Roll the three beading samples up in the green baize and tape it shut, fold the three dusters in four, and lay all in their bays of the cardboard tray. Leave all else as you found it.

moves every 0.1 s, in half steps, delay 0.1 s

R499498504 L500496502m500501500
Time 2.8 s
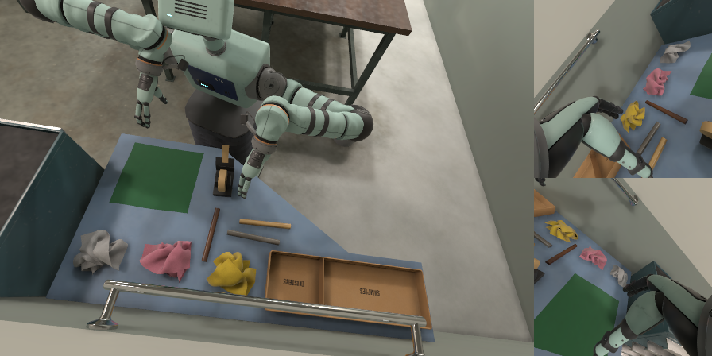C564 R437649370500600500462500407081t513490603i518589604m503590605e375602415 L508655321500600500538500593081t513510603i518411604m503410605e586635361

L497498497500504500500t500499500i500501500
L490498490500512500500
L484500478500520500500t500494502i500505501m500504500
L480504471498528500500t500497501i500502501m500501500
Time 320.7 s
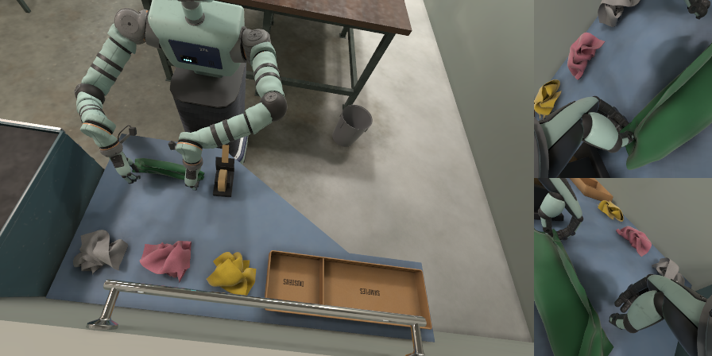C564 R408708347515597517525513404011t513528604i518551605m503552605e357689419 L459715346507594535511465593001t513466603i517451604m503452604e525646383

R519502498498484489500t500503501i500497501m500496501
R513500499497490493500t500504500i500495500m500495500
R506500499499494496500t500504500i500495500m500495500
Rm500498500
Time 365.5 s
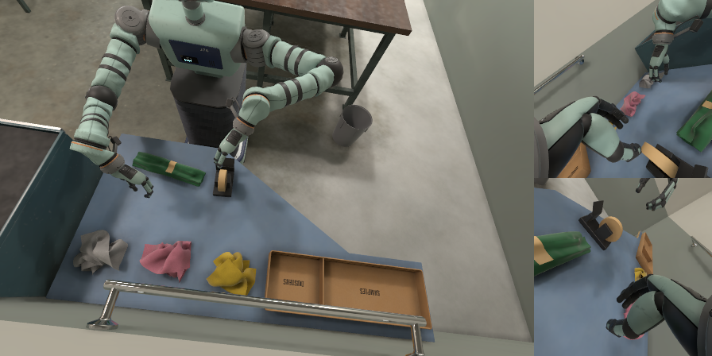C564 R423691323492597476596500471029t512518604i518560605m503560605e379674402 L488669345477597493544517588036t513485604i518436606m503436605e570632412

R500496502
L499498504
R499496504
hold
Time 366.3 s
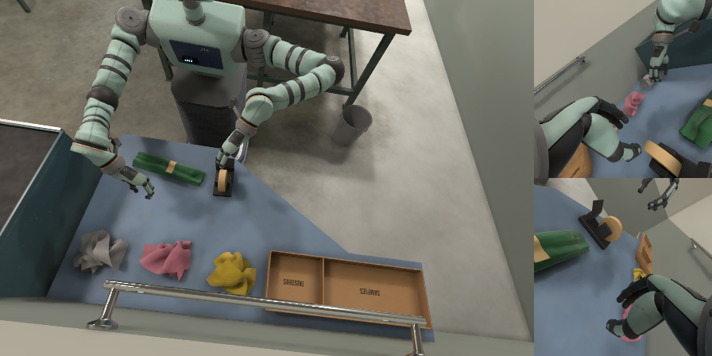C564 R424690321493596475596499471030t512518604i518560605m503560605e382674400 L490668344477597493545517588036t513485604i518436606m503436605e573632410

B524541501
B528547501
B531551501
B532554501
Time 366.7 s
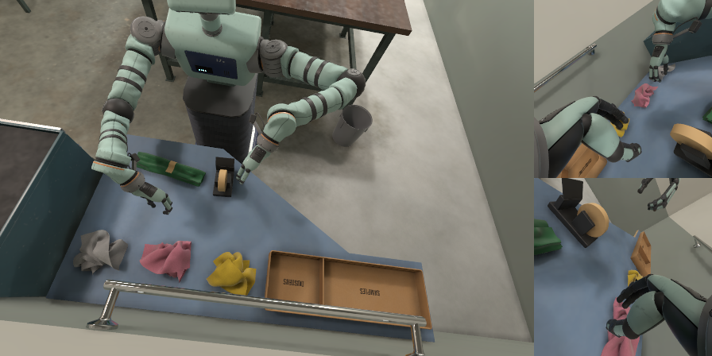C564 R442691308493597475596500471030t512518604i518560605m503560605e399674387 L507669331477597493544517588036t513485604i518436606m503436605e589633398

B532555501
B531553501
B529550501
B527545501
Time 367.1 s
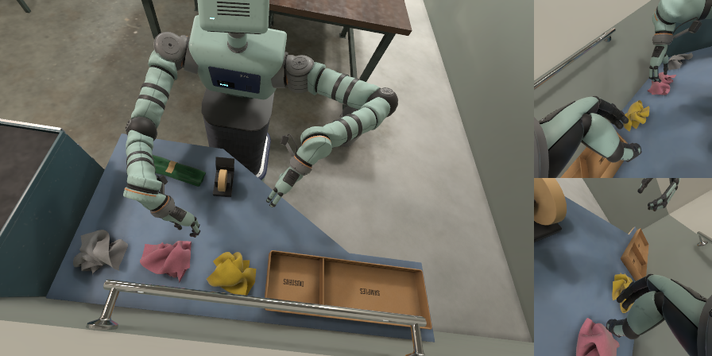C564 R465691291492597475596500471030t512518604i518560605m503560605e421674370 L531669314476597493544517588036t513485604i518436606m503436605e612632381

B523538501
B518530501
B512521500
B506511500
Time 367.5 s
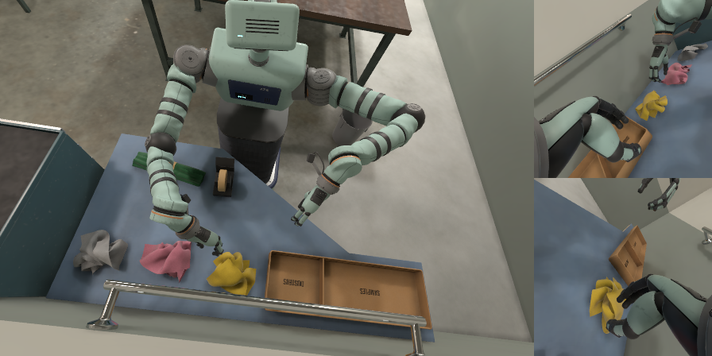C564 R482691278492597475596500472030t512518604i518560605m503560605e437674357 L547669301476597493544517588036t513485604i518436606m503436605e628632369

hold
hold
hold
hold
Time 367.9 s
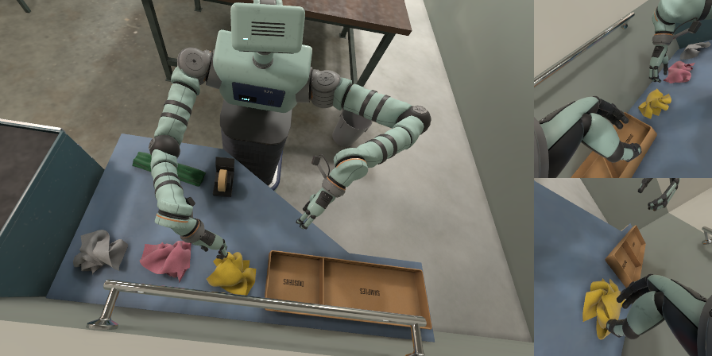C564 R484691277493597475596500472030t512518604i518560605m503560605e440674355 L549669300477597493544517588036t513485604i518436606m503436605e630632367

hold
hold
hold
hold
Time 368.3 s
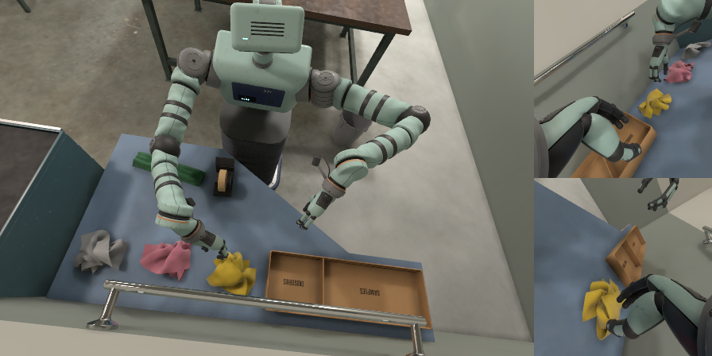C564 R484691277492597475596500472030t512518604i518560605m503560605e440674355 L550669300476597493544517588036t513485604i518436606m503436605e631632367

hold
hold
R500498502500508498500
R500500502503516497500
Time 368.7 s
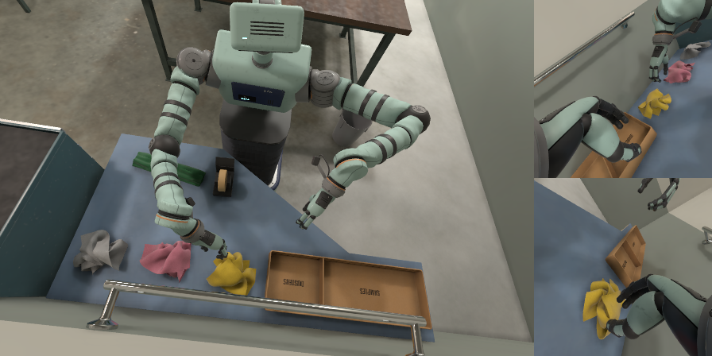C564 R484691277493597475596500472030t512518604i518560605m503560605e440674355 L549669300477597493544517588036t513485604i518436606m503436605e630632367

R498504502505524497500
R498506502505530497500
R500506500505532495500t500504500i499498500m500499500
R500508500505532495500t500501500i500499500
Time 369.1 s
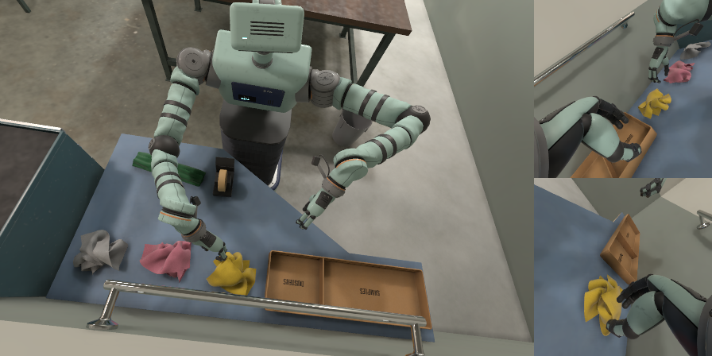C564 R484692277491597480589499455030t512518604i518560605m503560605e439675356 L549669300477597493544517588036t513485604i518436606m503436605e630632367

R498508500505530495500t500503500i500498500m500498500
R498508500505530495500t500499500i500501500m501500500
R500510500505532495500i500499500m500499500
R498510500505532495500t500499500i499500500
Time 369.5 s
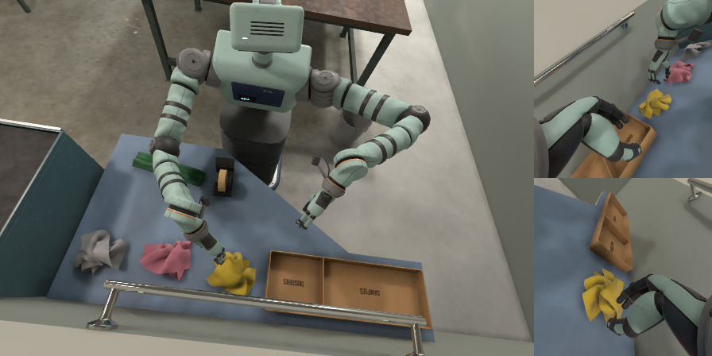C564 R484695276490599486576498435026t513521604i518559605m504559605e439677357 L549669300477597493544517588036t513485604i518436606m503436605e630632367

R498510498505532497500i500499500
R498512498505532497500i500501500
R500512498505532495500t500504500i500498500m500499500
R500512500503530495500t500501500i500499500
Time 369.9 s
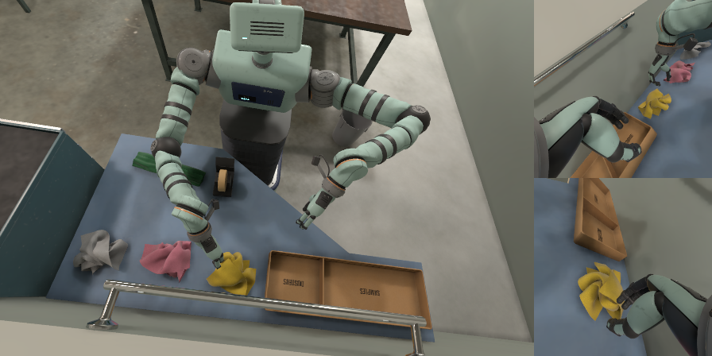C564 R484698275491599493557499418026t513520604i518559605m503558605e440678357 L549669300477597493544517588036t513485604i518436606m503436605e630632367

R498512498501530494500t500503500i500498500m500499500
R498512498501532494500t500499500i501500500
R501514496501532496500
R503516497501532496500t500499500i500499500
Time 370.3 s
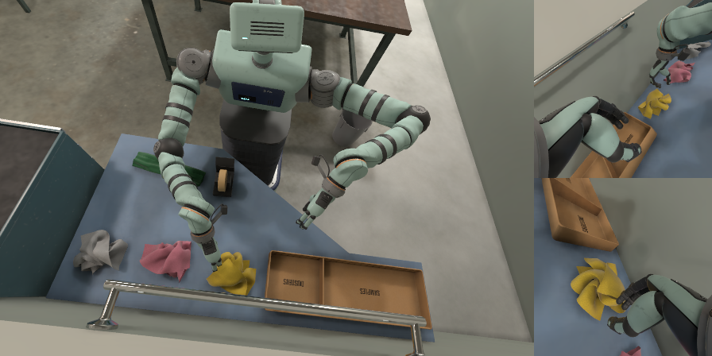C564 R484702274494600497535499406023t513522604i518557605m503557605e442680357 L549669300477597493544517588036t513485604i518436606m503436605e630632367

R503518497501532494500
R503518497501532494500t500501500m500499500
R505518497501530496500t500503500i500498500
R502520498501528496500t500501500i500500501
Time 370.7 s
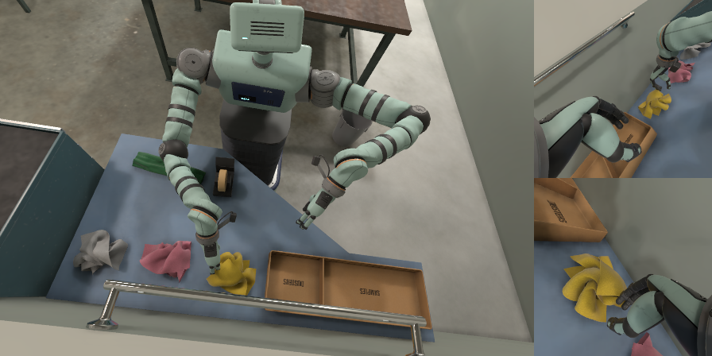C564 R485706273498600500511500401023t513521604i518557605m503557605e445682357 L549669300477597493544517588036t513485604i518436606m503436605e630632367

R504522499498522498500i500501500
R504524499498514500500i500501500
R502520500500508500500
R502514502500506500500
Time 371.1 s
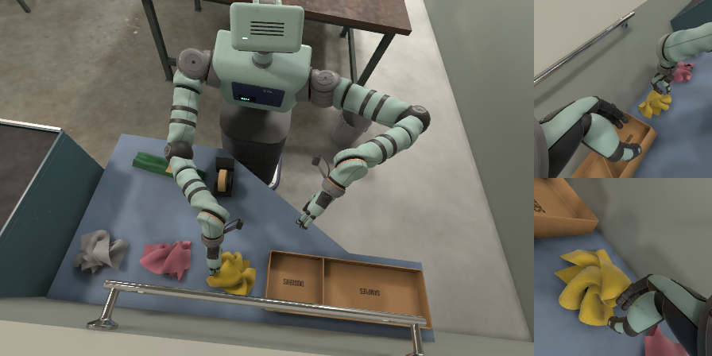C564 R486712272500600500494500400021t513522604i518557605m503556605e449684358 L549669300477597493544517588036t513485604i518436606m503436605e630632367

hold
hold
hold
hold
hold
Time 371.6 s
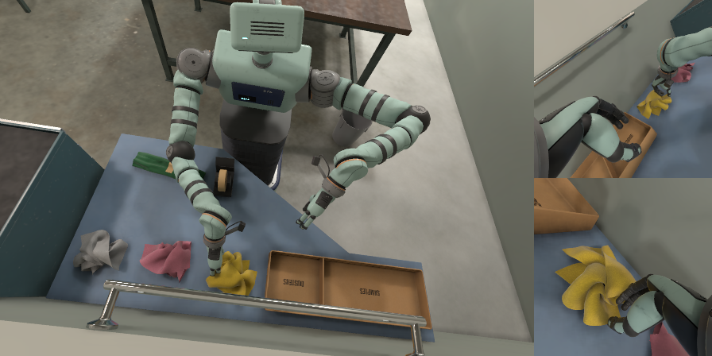C564 R487714272500600500491500400022t513522604i518557605m503556605e450684358 L549669300477597493544517588036t513485604i518436606m503436605e630632367

R497496503
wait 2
R495496503500506500500i500499500
R493496505500514500500t500501500m500499500
R494496507500518500500t500503500i500497500
R494498507500522500500t500501500i500499500
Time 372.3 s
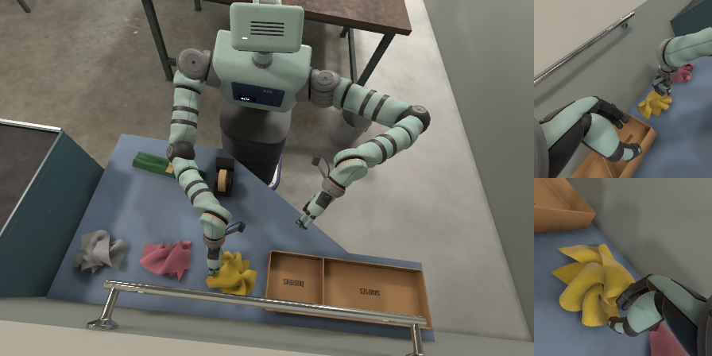C564 R486714272500600500486500401021t513522604i518556605m503556605e450684358 L549669300477597493544517588036t513485604i518436606m503436605e630632367

R497498505500526500500
R497498503500526500500
R500500502500520500500
R502500502500512502500
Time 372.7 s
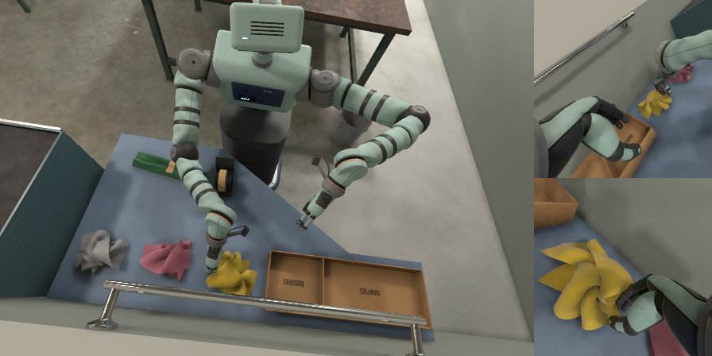C564 R485714272500600500468500405019t513524604i518555605m503556605e454684358 L549669300477597493544517588036t513485604i518436606m503436605e630632367

R499498504
R499496504498502500500
hold
hold
